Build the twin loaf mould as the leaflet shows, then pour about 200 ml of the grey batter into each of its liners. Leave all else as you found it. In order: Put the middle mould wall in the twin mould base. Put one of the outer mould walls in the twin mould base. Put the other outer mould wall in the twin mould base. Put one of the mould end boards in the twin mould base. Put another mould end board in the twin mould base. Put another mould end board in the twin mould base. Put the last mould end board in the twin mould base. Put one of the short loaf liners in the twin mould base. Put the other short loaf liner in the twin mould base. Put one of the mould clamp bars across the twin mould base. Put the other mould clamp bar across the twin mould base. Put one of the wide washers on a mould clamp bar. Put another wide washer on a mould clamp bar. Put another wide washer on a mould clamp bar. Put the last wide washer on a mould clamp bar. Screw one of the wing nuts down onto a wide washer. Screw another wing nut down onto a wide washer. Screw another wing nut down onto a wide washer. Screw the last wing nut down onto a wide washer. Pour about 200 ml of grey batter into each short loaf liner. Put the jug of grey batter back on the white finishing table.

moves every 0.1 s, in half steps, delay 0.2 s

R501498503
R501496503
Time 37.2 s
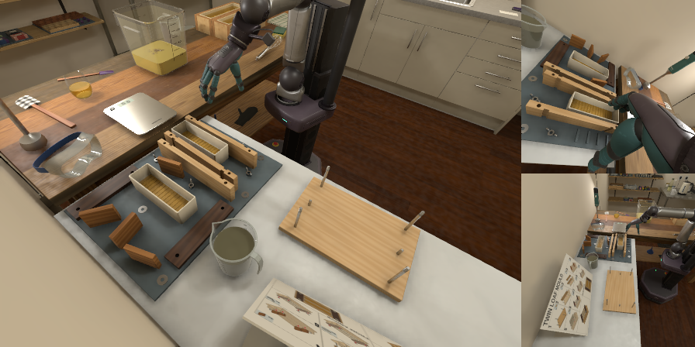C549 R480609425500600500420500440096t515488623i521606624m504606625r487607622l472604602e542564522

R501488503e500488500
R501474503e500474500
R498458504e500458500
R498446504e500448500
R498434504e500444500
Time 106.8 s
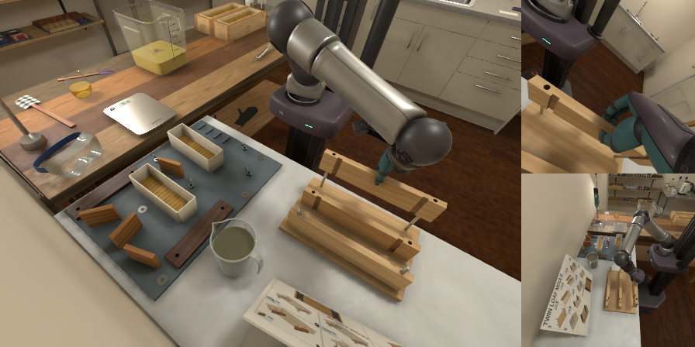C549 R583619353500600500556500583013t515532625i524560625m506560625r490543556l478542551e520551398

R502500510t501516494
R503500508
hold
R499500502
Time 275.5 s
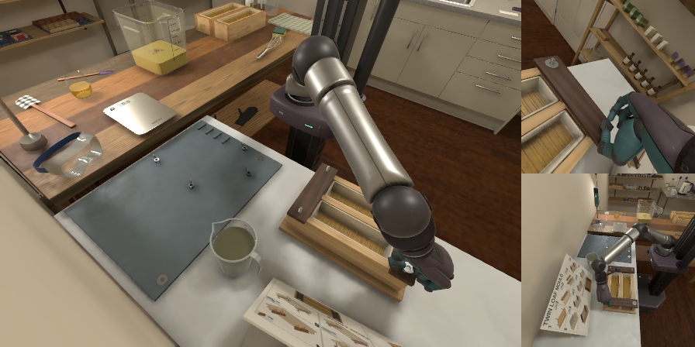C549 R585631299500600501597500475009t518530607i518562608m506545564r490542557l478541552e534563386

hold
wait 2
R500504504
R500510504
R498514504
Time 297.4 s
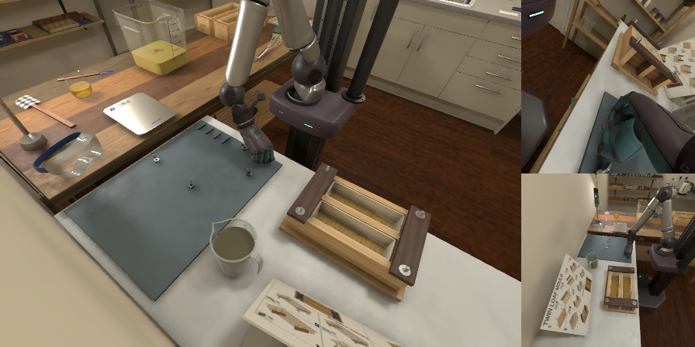C549 R509657402500600500573500432009t517529606i518563607m506544575r490541566l479539560e508527451

R501498503t500505499i500497499m500500497r500500497l501500497
R501492503m500500497
R502486501m500500497r500500497l501501497
R502480501t501504498i501496498m500500497r500500497
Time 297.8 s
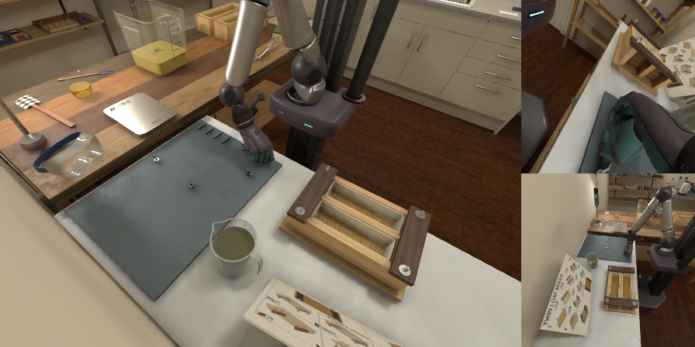C549 R509657402500600500573500432008t517530606i518562607m507544572r490541564l479539558e508527451

R502476501t501502499i501497499m500500497l500500498
R499474502m500500497r500501498l500501498
R499478502l500501499
Rt499502499
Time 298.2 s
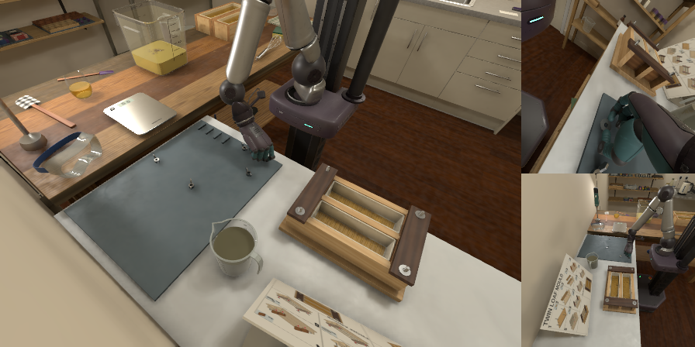C549 R509655402500600500573500432008t518530607i518562608m507544568r490541561l479540555e512525452

Rm500500501l500500501
hold
hold
R501468503
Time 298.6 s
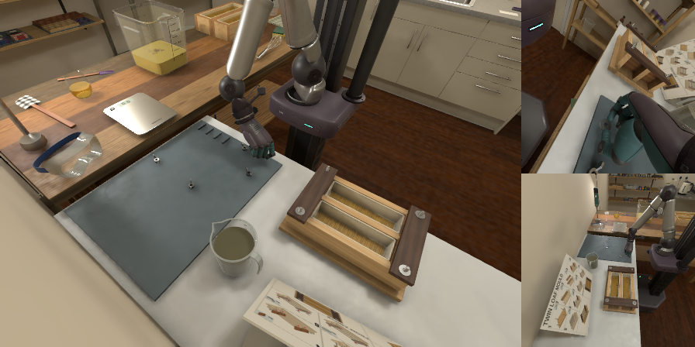C549 R509652402500600500573500432008t518530607i518562608m507544567r490541560l479541554e513525453

R501434503
R502396501
R503374497
R508370480500502500500
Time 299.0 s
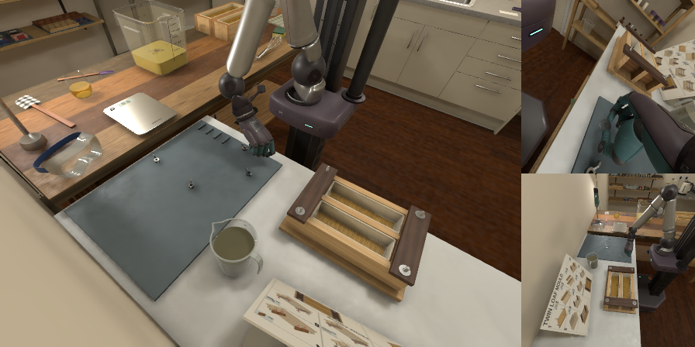C549 R509647402500600500573500432008t517530607i518562608m507544568r490542560l478541555e521521455

R517380455500504500500
R529414421501508498500i500496498r500500501
R541450391501510498500m500500499r499500500l501500500
R559478379499512497500t500503498r500500499l501500499
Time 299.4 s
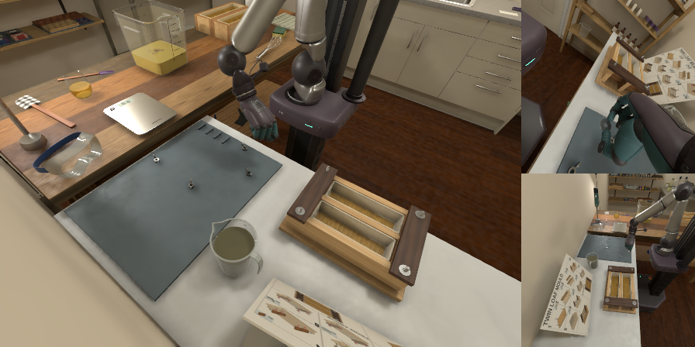C549 R510628398499600500572500431008t517530607i518562608m507544568r490542560l478541555e537517458

R578492381498512499500i501495498m500500498
R600496396498514499500m500501498r500501498l500500498
R618498415498514499500m500501498
R633500441498516499500
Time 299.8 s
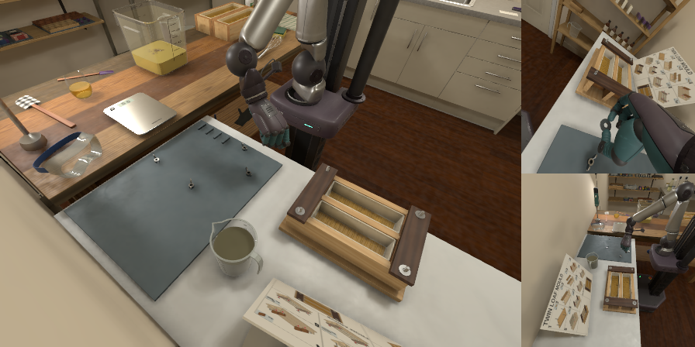C549 R518624382500600501569500427008t518530607i518562608m507544567r490541559l479541554e536518456

R641500463497514501500m500500499l500501499
R640504487497514501500
R627508501498512499500
R595524507
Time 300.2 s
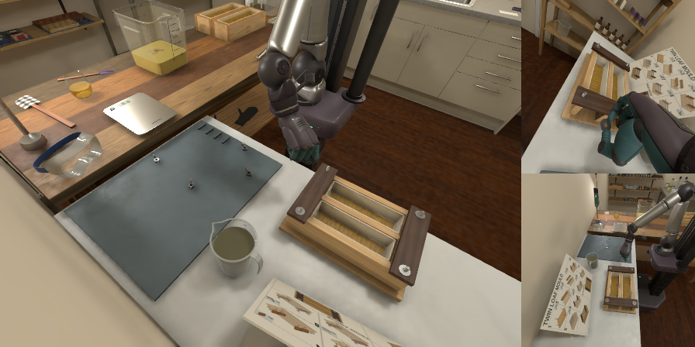C549 R540624370500600500562500422008t518530607i518562608m507545565r490542558l478541552e541517456

R558536507
R528532505500502500500
hold
hold
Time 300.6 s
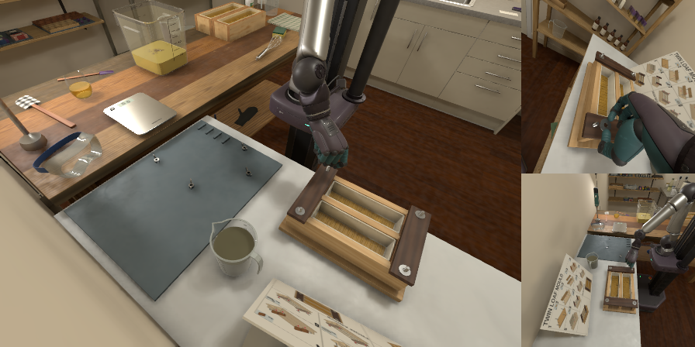C549 R554627370500600500559500419008t518530607i518562608m507545565r490542558l478542552e542517456

hold
hold
R499500502
hold
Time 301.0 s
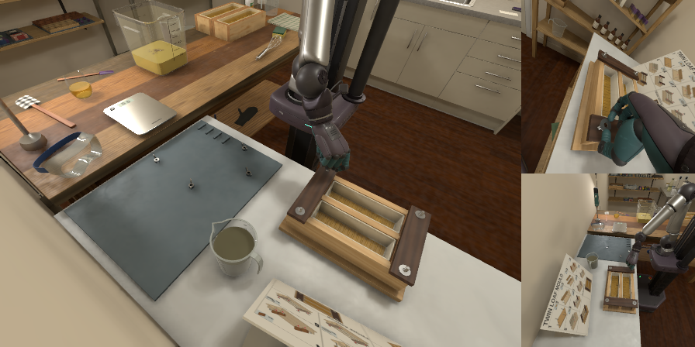C549 R555629370500600500558500419008t518530607i518562608m507545565r490542558l478542552e541517455

R499504502
R499506502
R499508502498500499500
R499508502
R499508502
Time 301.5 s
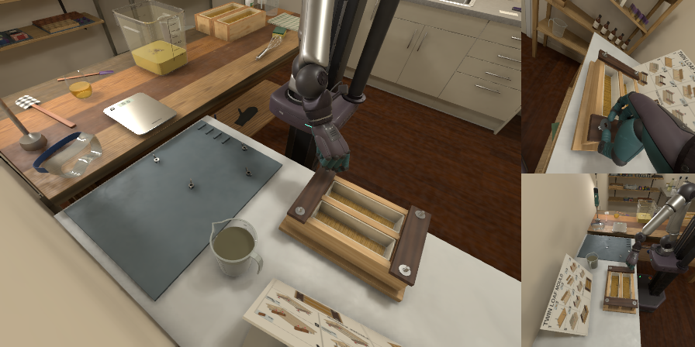C549 R555630370500600500558500419008t518530607i518562608m507545565r490542558l478542552e540517454

R499508502
R499508502
R499506502
hold
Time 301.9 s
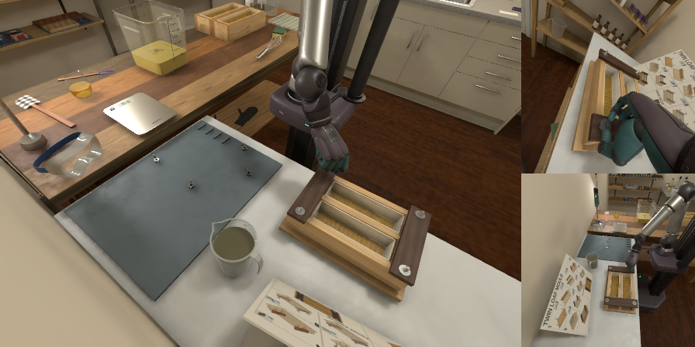C549 R555631370500600500558499419008t518530607i518562608m507545565r490542558l478542552e539518453

hold
hold
R499506502
R499512502
R501516503
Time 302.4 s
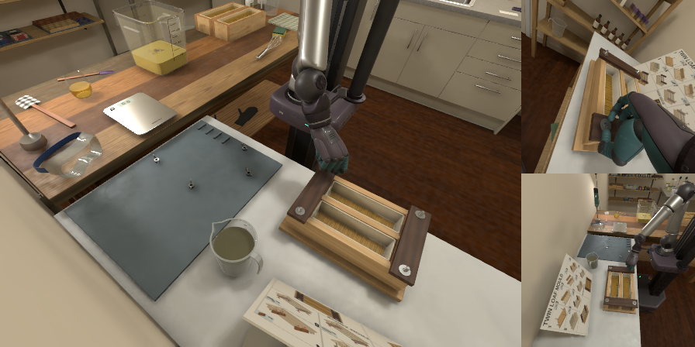C549 R555632370500600499558499419008t518530607i518562608m507545565r490542558l478542552e538518453

R501516503
R500512504
hold
R498502504
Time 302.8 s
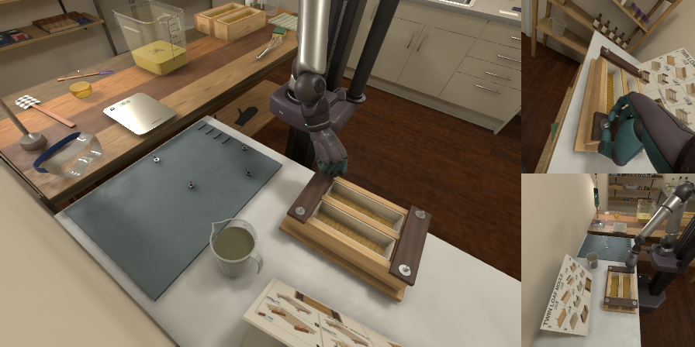C549 R555635370500600499558499419008t518530607i518562608m507545565r490542558l478542552e536518450

R499500502
hold
hold
Rt500501499i501497499
Rt500501500i500499500
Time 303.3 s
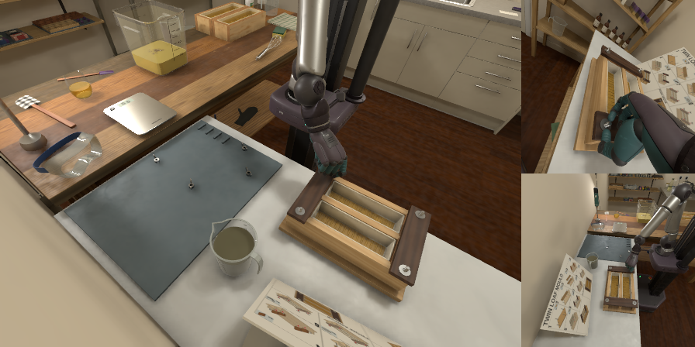C549 R555635370500600500558499419008t518530607i518562608m507545565r490542558l478542552e535518450

Rt500498500i500502500
Rt499495501i499505500
Rt499492500i499509500m500499502r500500502l500500501
Rm500499505l500498504
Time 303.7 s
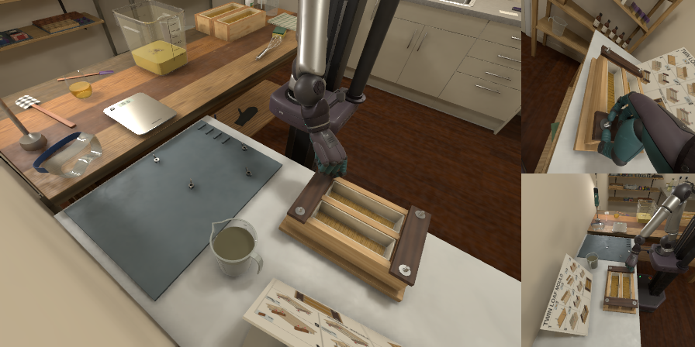C549 R555635370500600499558499419010t518529607i518563608m507545565r490542558l478542552e535518450

Rt500497499m500499507r500497504l500499503
Ri500501499m500500506r500498504l501499504
Rm500500504r500498504l501499504
Rr500500502
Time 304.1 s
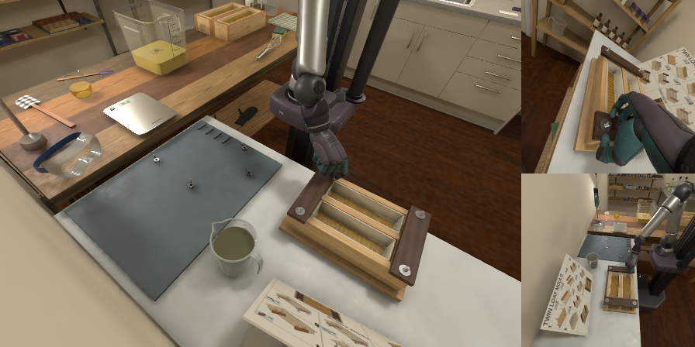C549 R555635370500600499558499419020t517522607i517571608m507543569r490541560l478540555e535518450

Rm500500501r500500502
hold
Rm500500501r500500502l500500501
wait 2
R499474502
R499450502
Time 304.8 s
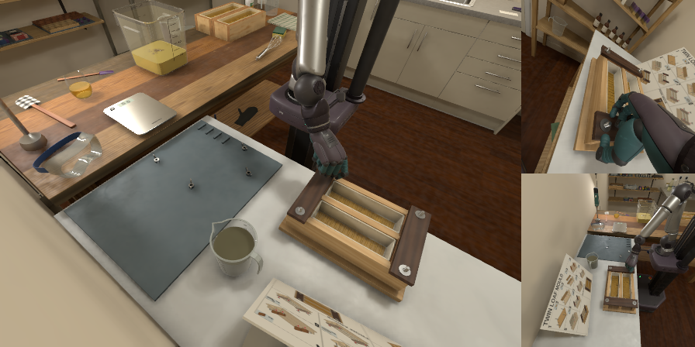C549 R555635370500600499558499419020t517522606i517571607m507543574r490540566l478539560e535518450

R501434503
R500434504
R500452504
hold
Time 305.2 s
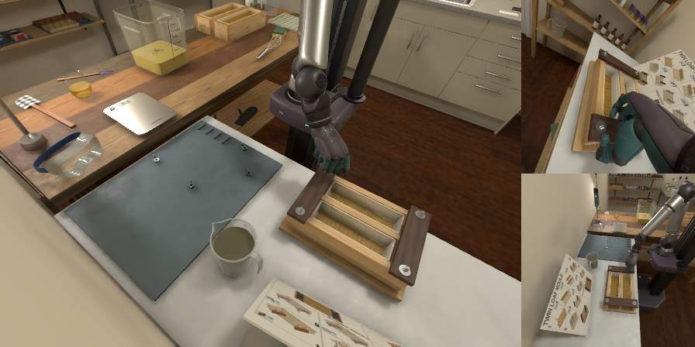C549 R555628370500600499558499419020t517522606i517571607m507543574r490540566l478539560e543517456

hold
hold
hold
hold
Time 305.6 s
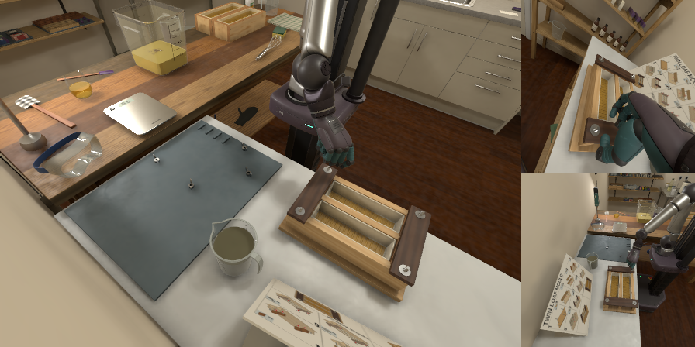C549 R556624370500600499558499419020t517522606i517571607m507543574r490540566l478539560e545517459

Rt500499501i499501502
Rt501495509i500508511m499501512
Rt502483516i501521517m498515535
Rt500473515i503528513m499537546
Rt499472507i506520505m501557535
Rt498483501i506508501m502546516
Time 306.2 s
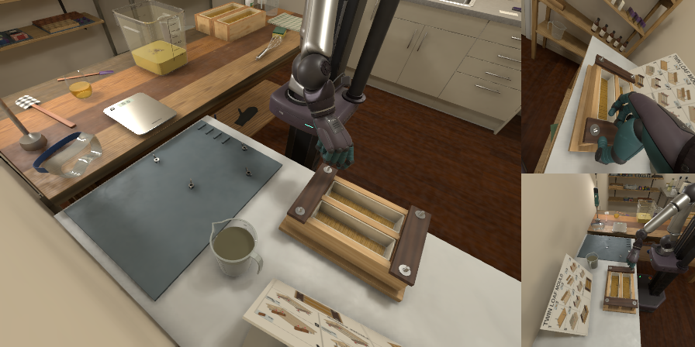C549 R555624370500600499558499419033t518516616i517582620m505545591r490540566l478539560e545517459

Rt498493499i504505499m501528502
Rt498498499
hold
R488490504500502500500t499511501i500490500m500489500
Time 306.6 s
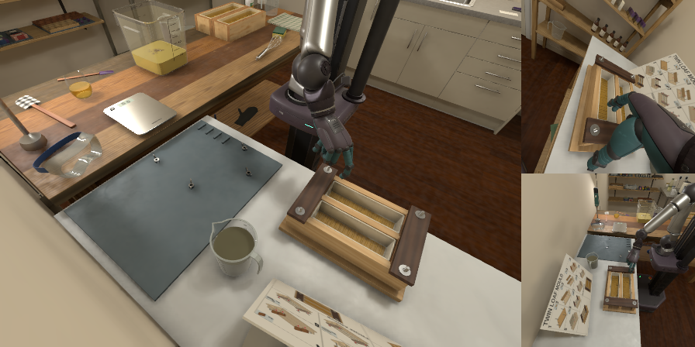C549 R555624370500600499558499419096t516488623i523603625m506605626r490540566l478539560e545517459

R469474507500508500500t500517501m500488500
R438466513500516500500t500515501i500491500m500489500
R403472520500526500500t500513500i501491499m500489500
R374484526500534500500t500514500i501489500m500488500
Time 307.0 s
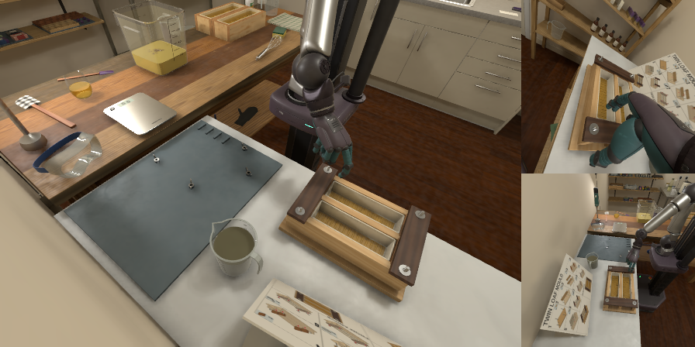C549 R553622371500600500557500418078t515501624i523593626m506596625r490540566l478539560e548517461

R358494529500538500500t500514500i500489500m500488500
R352498532500540500500t500511500i500488500m500488500
R350500533500540500500t500509500i500488500m500488500
R350500533502540501500t500499500i500496500m500495500
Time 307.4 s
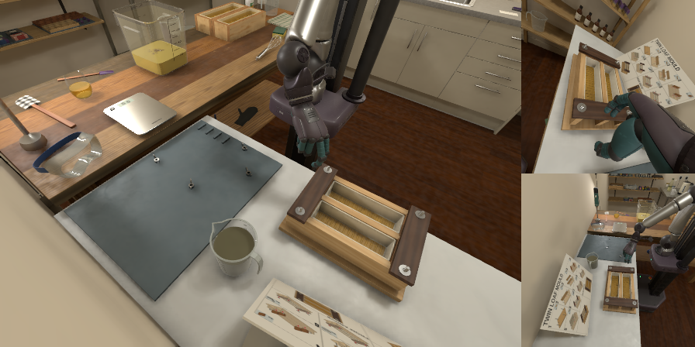C549 R534619374500600499541499409048t515517624i524581626m506581626r490540566l478539560e550517463

R350500533502540501500t500503499i500498499m500498499r500501499l501500499
R351500531502540501500t500503500i500496500m500495500r500501500l501500500
R351500531499540502500t500503500
R351500531499542502500t500499500i500501500m501500500
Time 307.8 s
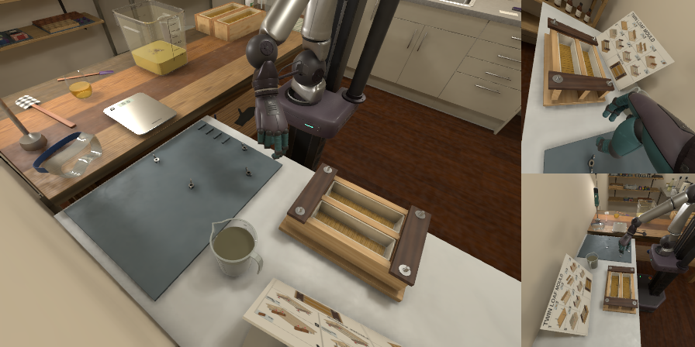C549 R514619378501600500523500403037t515521624i524573625m506574625r490540566l479539560e547517461

R350500533499542502500t500505499i499498499m500498499r500500499l500500499
R350498533500542500500t500499500i500499500m500499500r500499500l499500500
R351498531500540500500t500503500i500497500m500497500r500500499l500500499
R351498531502540501500t500504499i500497499m500497499r500500497l500500497
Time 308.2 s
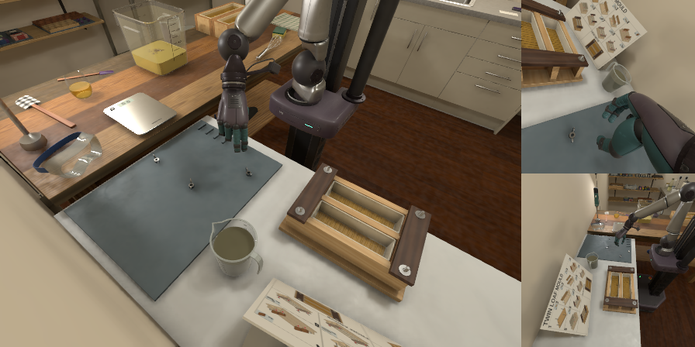C549 R491619382500600499501499400031t515524624i524570625m507570625r490541566l479539560e540517458

R351500531501540503500t500506499i500496499m500497499l501501497
R351500531501542503500t500499501i500501501m500501501r500500502l500500501
R351500531499542502500m500502501r500500502l500500502
R352502532499540502500t500496501r500500502
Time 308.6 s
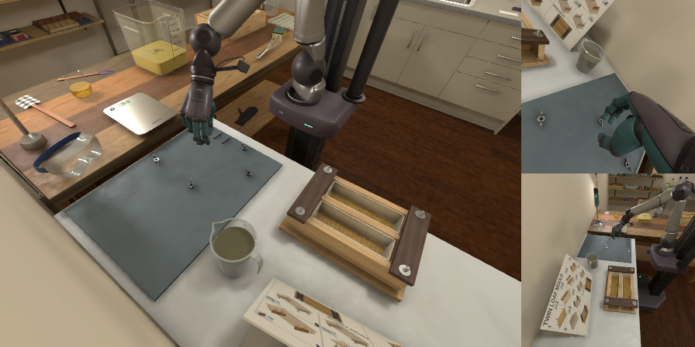C549 R464619387500600500477500403021t515529623i524566624m506566624r490540563l479540557e528519454

R352508532499540502500r500500501l500500501
R362528529500538500500
R381554526500532500500
R407580520499526502500
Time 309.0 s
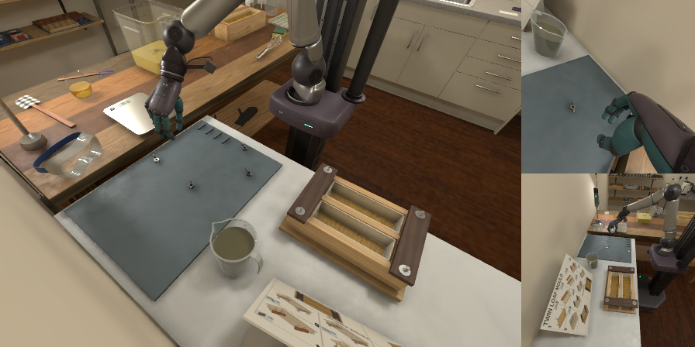C549 R441620392500600500456500410028t515525625i524568626m506568625r490540566l478539559e516524451

R436598514499518502500
R461604510499512502500
R481598505
R492576503
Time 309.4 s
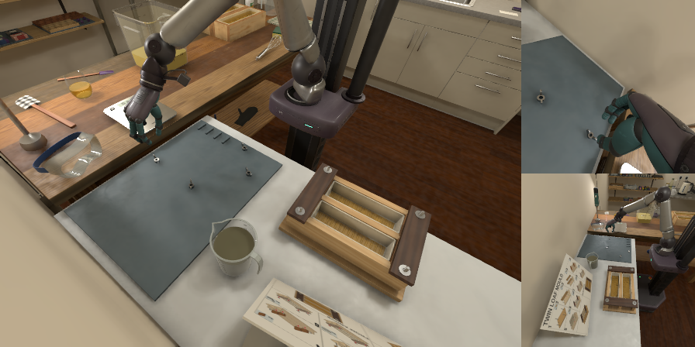C549 R426632395500600500444500417028t515525624i524568626m506568625r490540566l478539560e503531448

R499544502
hold
hold
hold
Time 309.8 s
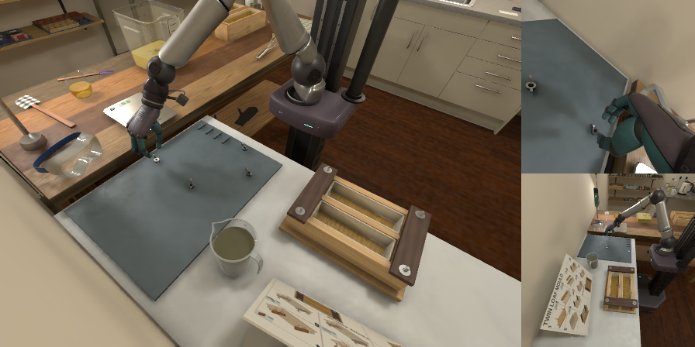C549 R424644395500600500443500418028t515525624i524568626m506568625r490540566l478539560e497534449

R502500501
hold
R502504501
R504512500502502501500
R504524500
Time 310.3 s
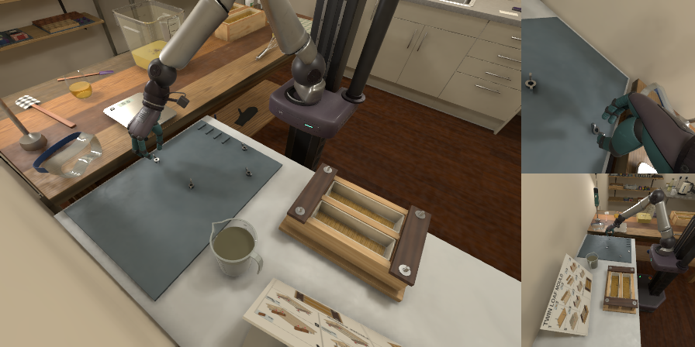C549 R424644395500600500443500418028t515525625i524568626m506568625r490540566l478539560e497535449

R504532500
R502536501500502500500
R502536501
R502530501
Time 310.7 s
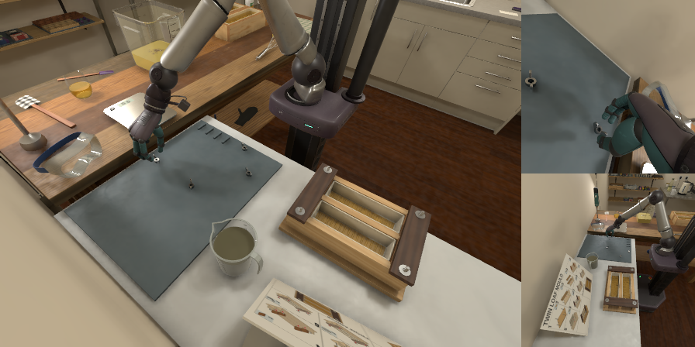C549 R424647395500600500442500418028t515525625i524568626m506568625r490540566l478539560e496536449

hold
hold
hold
hold
